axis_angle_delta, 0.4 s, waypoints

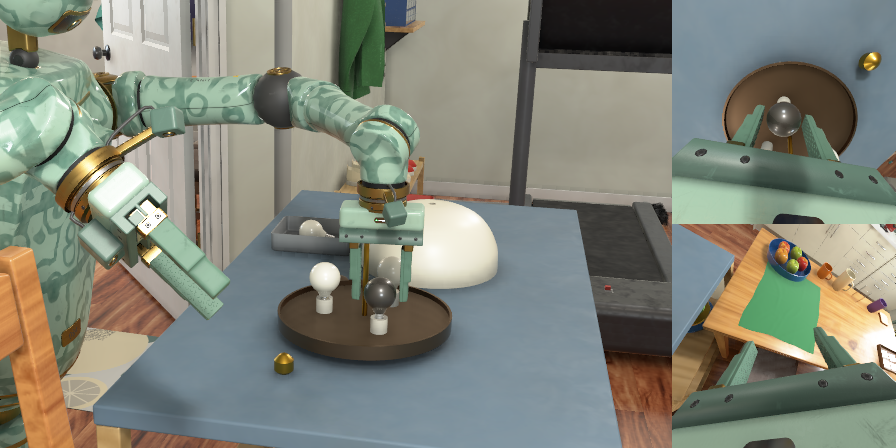R 510 -425 243, 78 -13 -62, 31 -77 56, 80. L 607 22 85, 1 -1 -100, -100 -7 -1, 54. Base. Camera 739 -1119 526, -16 94 -29, 98 17 2

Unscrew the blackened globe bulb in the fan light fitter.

right position: -0.1 0.0 0.0; rotation: 0.12 0.98 -0.13 0.5
left rotation: 0.00 -0.01 -1.00 17.6; gripper: 4.5
base: 0.0 -0.1 0.0
